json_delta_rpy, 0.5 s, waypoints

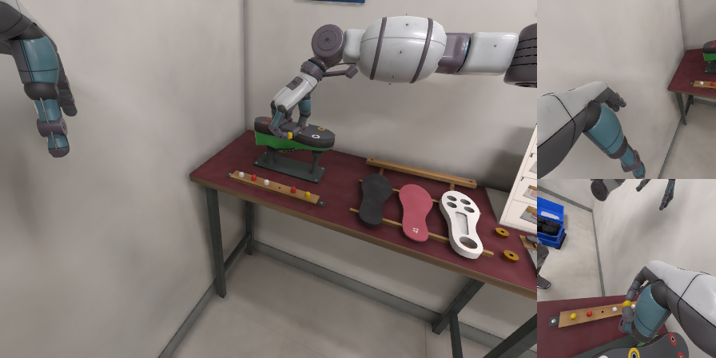R 631 -204 172, 1 -1 -100, 3 100 -1, 3, tips 24 41 133, 27 73 135, 9 56 78. L 537 269 336, 0 0 -100, -100 0 0, 119, tips 21 13 152, 30 -130 154, 6 -130 154. Base. Camera 86 195 497, 69 -43 -58, -50 -86 4

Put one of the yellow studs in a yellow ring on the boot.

{"right": {"position": {"x": 38.1, "y": -40.0, "z": 20.9}, "rotation": {"roll": 0.2, "pitch": 0.7, "yaw": 50.5}, "grip": 0.00, "thumb": {"thumb_x": 0.7, "thumb_y": 4.6, "thumb_z": -1.8}, "index": {"index_x": 0.2, "index_y": -3.8, "index_z": -2.4}, "middle": {"middle_x": 0.0, "middle_y": 0.0, "middle_z": -0.1}}, "left": {"position": {"x": 0.4, "y": 0.2, "z": -0.4}, "rotation": {"roll": -0.1, "pitch": 0.0, "yaw": 0.0}}, "base": {"forward": 0.1, "left": 0.1, "turn_left": 0.0}}
